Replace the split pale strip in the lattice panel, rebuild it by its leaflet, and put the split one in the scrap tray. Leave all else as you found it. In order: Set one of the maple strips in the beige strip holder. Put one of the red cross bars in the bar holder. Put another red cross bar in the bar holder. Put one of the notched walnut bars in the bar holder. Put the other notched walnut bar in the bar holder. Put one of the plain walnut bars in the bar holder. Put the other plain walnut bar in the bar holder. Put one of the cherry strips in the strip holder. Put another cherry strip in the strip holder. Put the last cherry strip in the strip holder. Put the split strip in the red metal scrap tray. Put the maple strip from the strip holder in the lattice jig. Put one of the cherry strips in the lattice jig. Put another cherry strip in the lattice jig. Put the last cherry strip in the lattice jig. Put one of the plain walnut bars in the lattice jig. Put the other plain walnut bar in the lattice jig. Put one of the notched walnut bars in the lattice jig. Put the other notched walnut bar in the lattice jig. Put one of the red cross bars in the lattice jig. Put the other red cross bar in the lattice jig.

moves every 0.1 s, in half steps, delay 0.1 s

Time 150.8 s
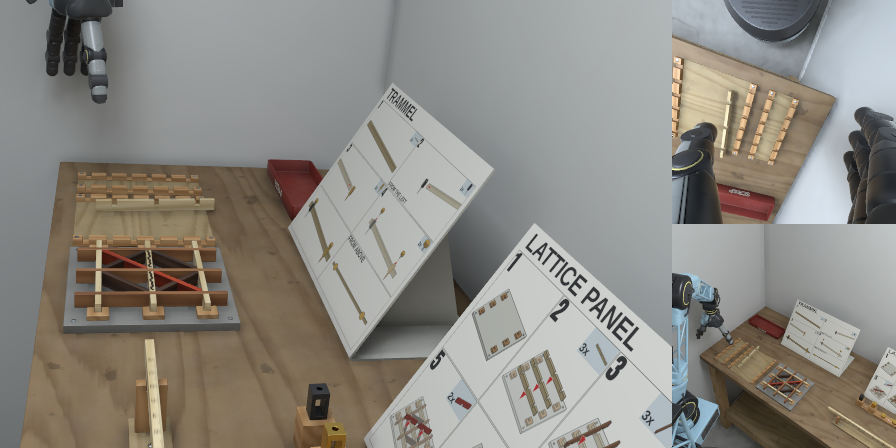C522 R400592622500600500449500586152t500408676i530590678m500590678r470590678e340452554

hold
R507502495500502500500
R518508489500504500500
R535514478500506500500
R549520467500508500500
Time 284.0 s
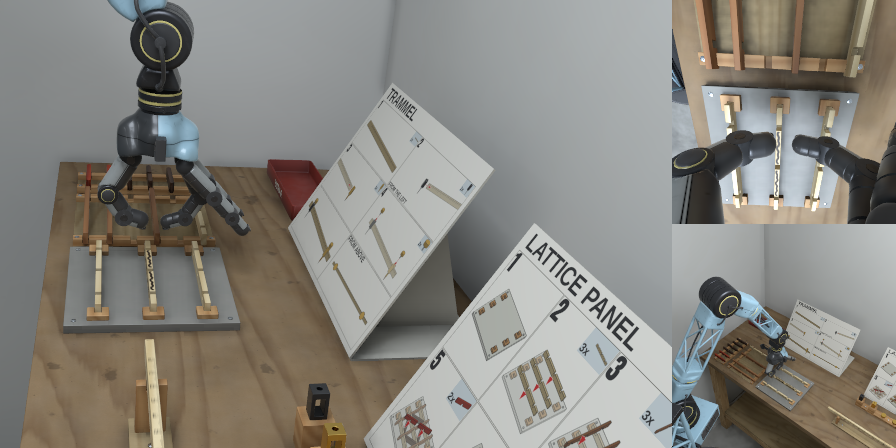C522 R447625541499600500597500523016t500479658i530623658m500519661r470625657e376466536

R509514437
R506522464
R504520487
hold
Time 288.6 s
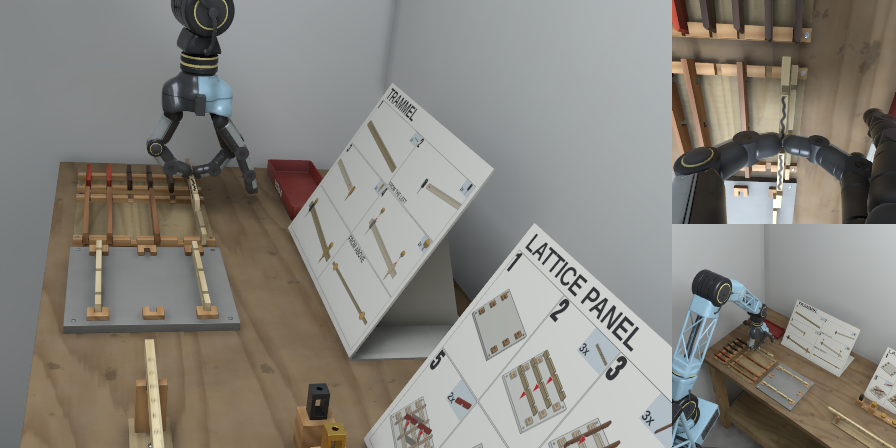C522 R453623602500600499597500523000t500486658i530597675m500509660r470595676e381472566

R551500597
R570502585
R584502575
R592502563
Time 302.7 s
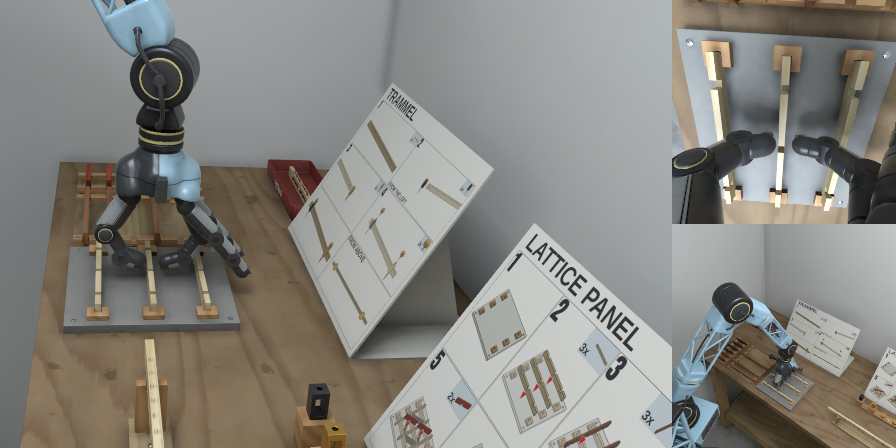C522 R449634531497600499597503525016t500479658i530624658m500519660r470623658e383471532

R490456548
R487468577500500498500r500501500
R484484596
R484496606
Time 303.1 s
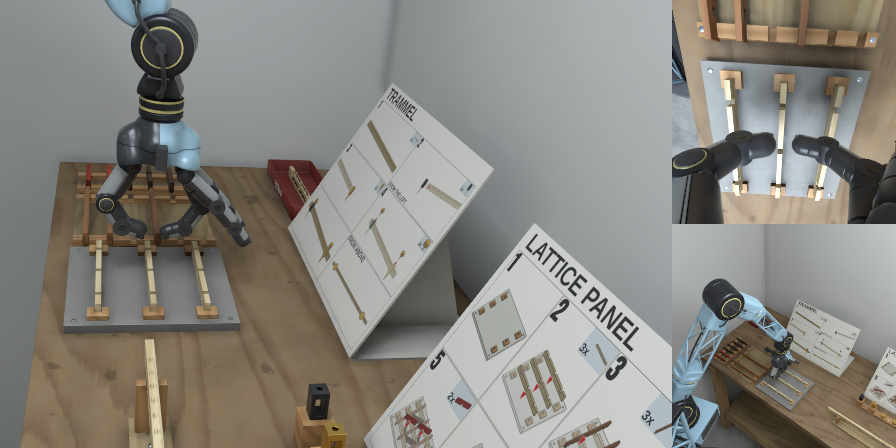C522 R447625541498600499597502525016t500479658i530625657m500519660r470625657e376466537

R482500609502502500500e495498539
R480500607e494498538
R480500607
R482500609502500498500
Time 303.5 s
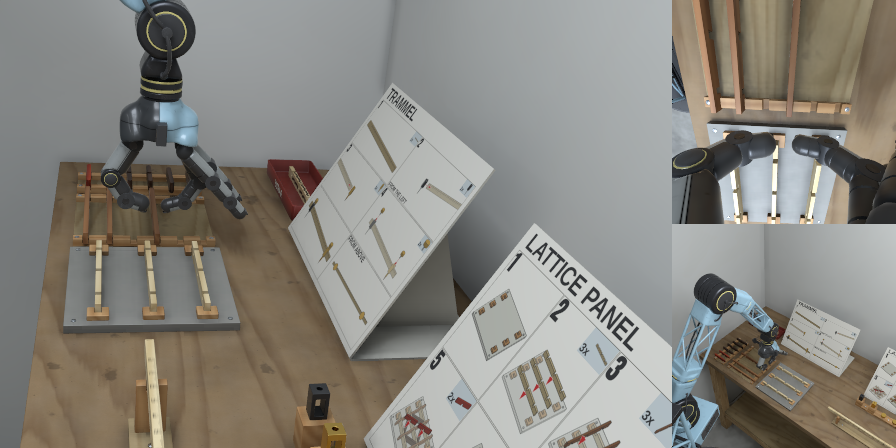C522 R443625564499600499597501524016t500479658i530625657m500519660r470625657e374465547

R484502604
R483508590
R488518573
R494528546
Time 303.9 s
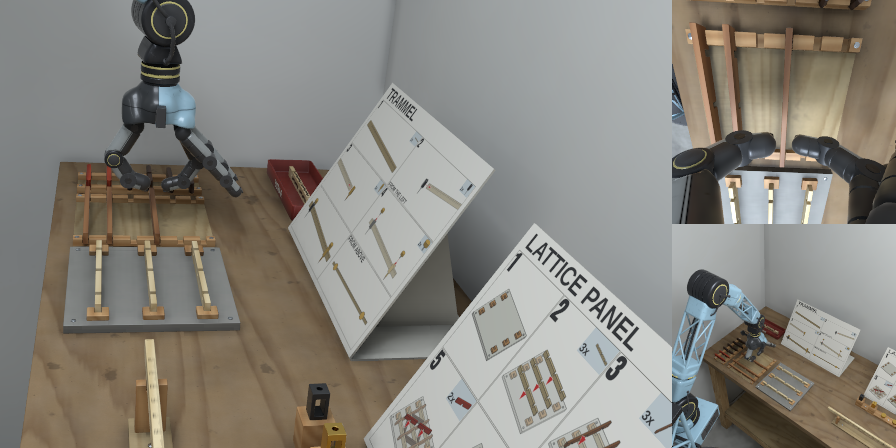C522 R439626587500600500597500523016t500479658i530625657m500519660r470625657e375466559

R497530519
R498518502
hold
hold
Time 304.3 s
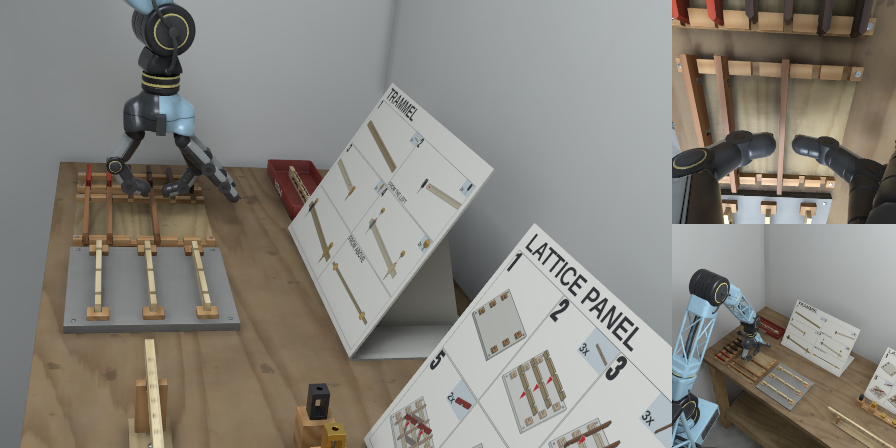C522 R439631592499600500597501524016t500479658i530625657m500519660r470625657e377469561

R500500500
R500502500
R498510500
R498520500500500498500
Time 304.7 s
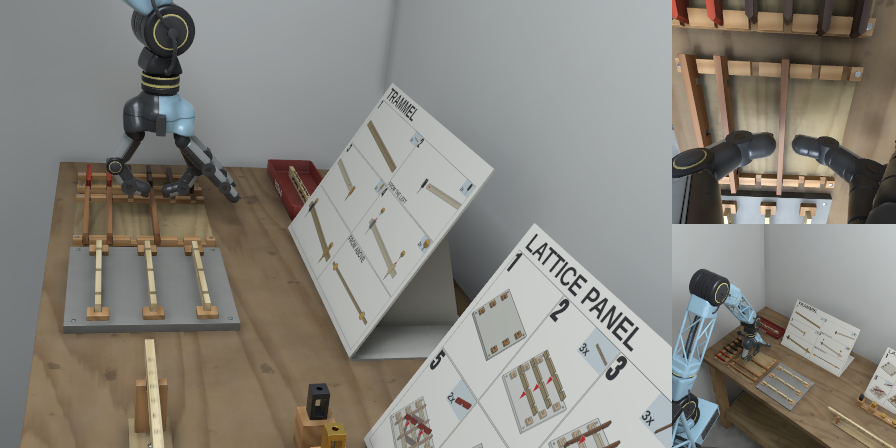C522 R439631592500600500597500524016t500479658i530625657m500519660r470625657e377469561

R500526500
R500524498
R500514498
hold
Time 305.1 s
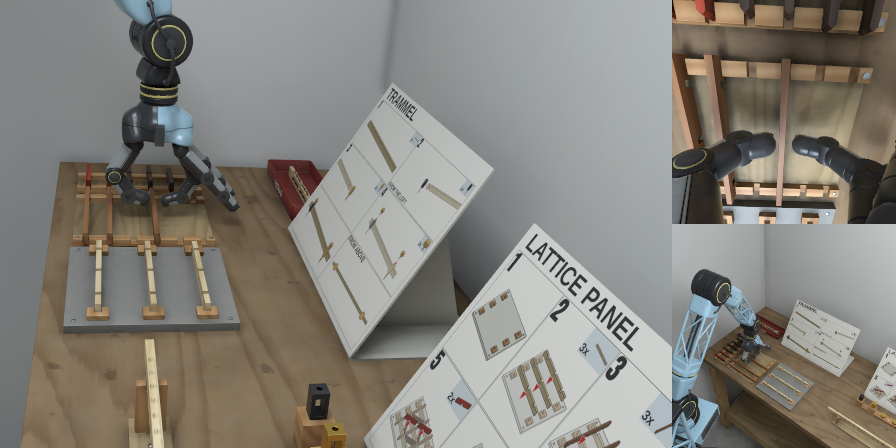C522 R438636591500600500597500524016t500479658i530625657m500519660r470625657e381471563

hold
Rt500501500m500498499
R500500500t500505500m500495499
Rm500495500
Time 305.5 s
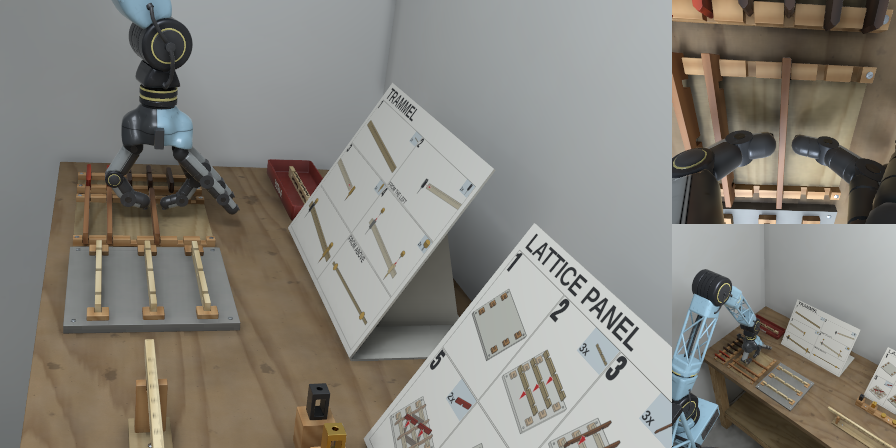C522 R438636591500600500597500524013t500480658i530625657m500517660r470625657e380471563

Rm500495500
Rt500504500m500495500
Rm500495500
Rt500504500m500495500
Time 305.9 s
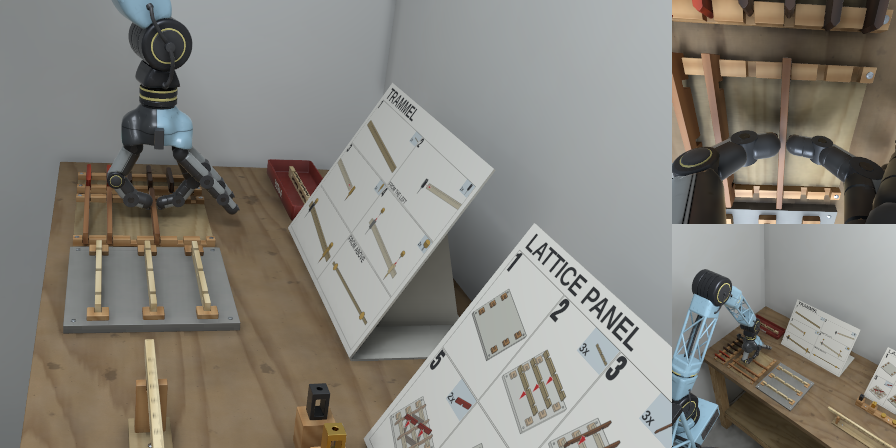C522 R438636592500600500597500524003t500485658i530625657m500511660r470625657e380471563

Rt500504500m500496500
Rt500500499m500498499
Rt500503497i500495504m500493495r500497503
R500500500t500506495i500493506m500488492r500493506
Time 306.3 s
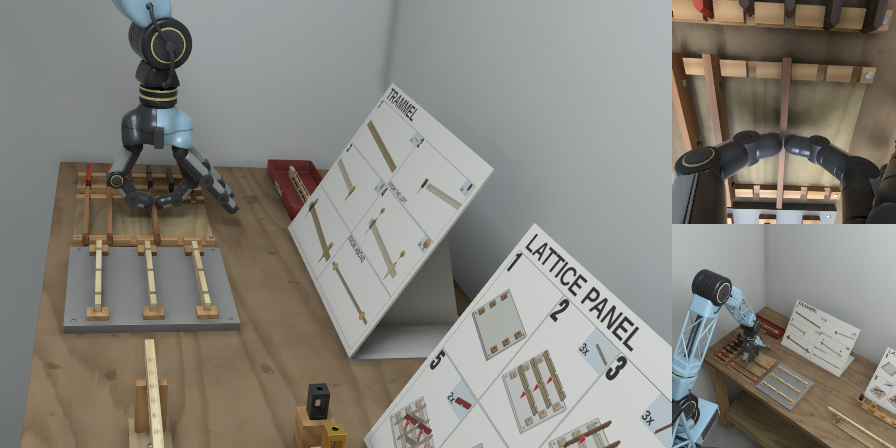C522 R438636592501600500597499524001t500486658i530625657m500510660r470625657e380471563

R500490500t500508495i500493506m500487492r500492506
R500478500i500492506r500492506
R500470500t500509495i500492506r500492506
R500470500i500492506r500492505
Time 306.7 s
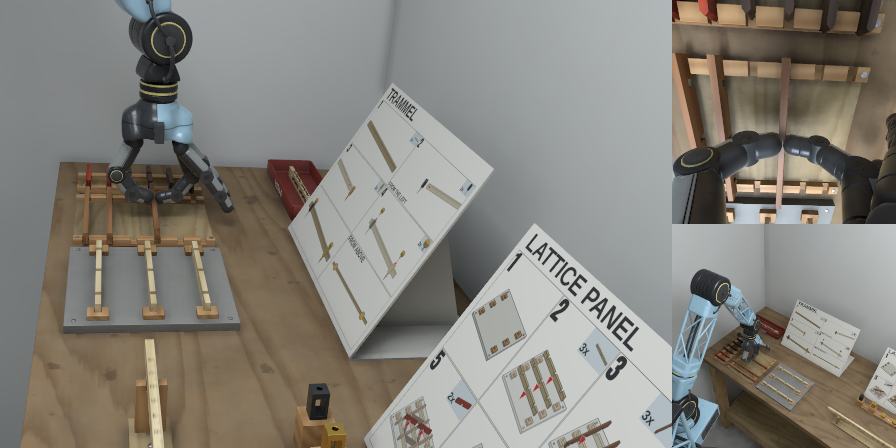C522 R438633592501600500597499524001t500485658i530615664m500509660r470616664e379470562

R500470500i500492505r500492505
R499468496i500492505r500492505
R502466486500492500500i500492505r500492505
R505468471500484500500i500492505r500492505
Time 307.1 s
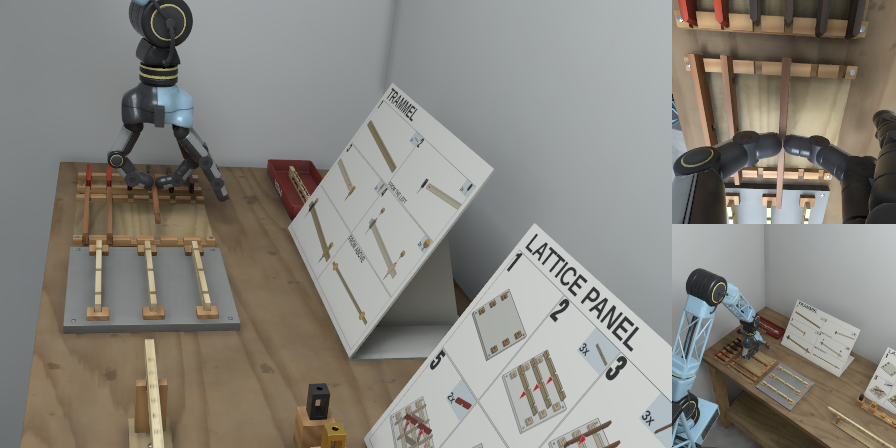C522 R438626590501600500597499526001t500486658i530605672m500509660r470605671e373466559

R506480452500474502500i500493504r500492504
R508494442500468502500
R511500435500464500500
R509500434500464500500r500497501
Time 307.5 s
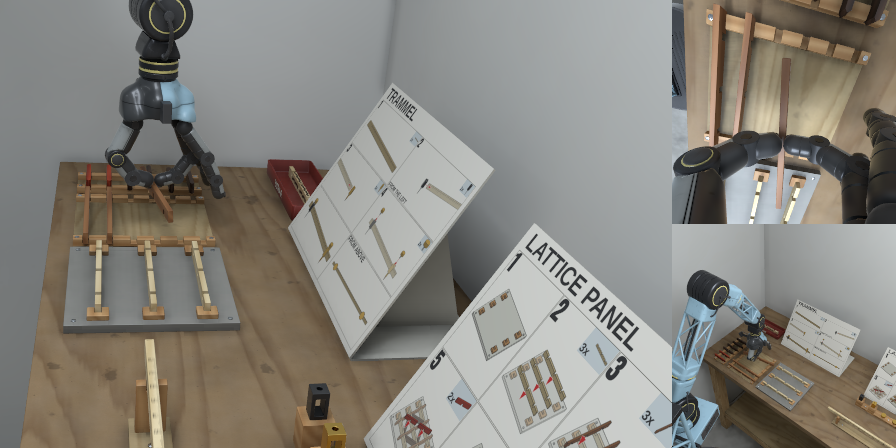C522 R440623579500600500588500547001t500486658i530598675m500509660r470597675e372464551

R509498434498464500500
R509500434498464500500
R509500434500464500500
R509500434500464500500
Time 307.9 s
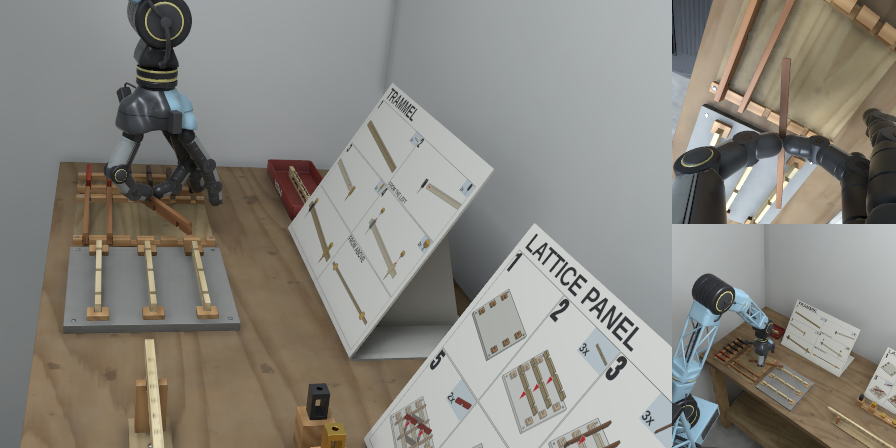C522 R442623566500600500575500567001t500486658i530598675m500509660r470595676e373464544

R509500434500464500500
R509500434500464500500
R509500434498464500500
R509500434498464500500
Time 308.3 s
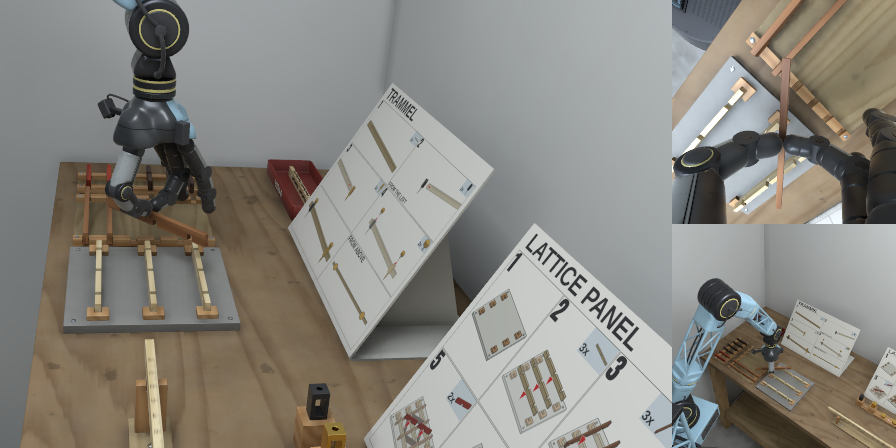C522 R444623552500600500554500584001t500486658i530598675m500509660r470595676e373464534

R509500435500464500500e499506447
R509500434500464500500
R508500432500464500500
R509500435500464500500
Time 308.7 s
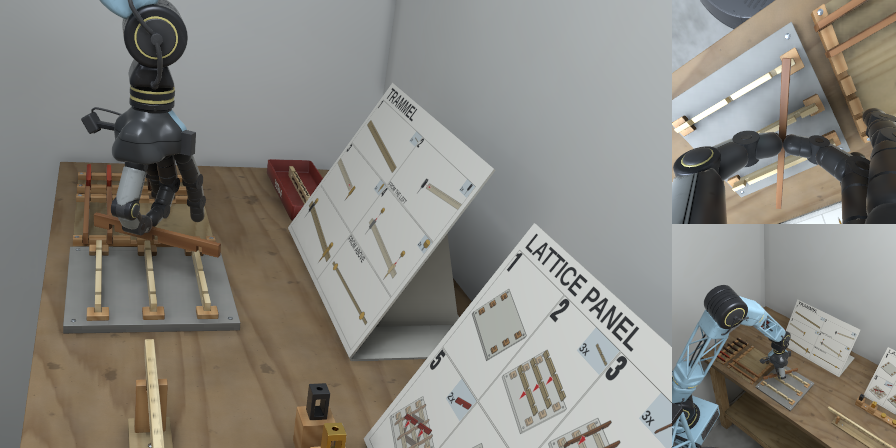C522 R446623537500600500528500596000t500486658i530598675m500509660r470595676e372465524

R511500433500464500500
R511500433500464500500
R509500435500464500500
R507500436498466500500
